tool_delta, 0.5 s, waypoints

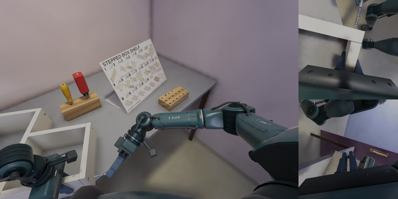R -130 497 184, -56 40 -72, 12 -83 -55, 8. L -261 517 150, 19 98 5, 23 1 -97, 18. Base. Head -22 42. Camera 582, 0 67 74, 100 0 0

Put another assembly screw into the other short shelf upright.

R491502509500500500492 L500501500500500500482 B500500500
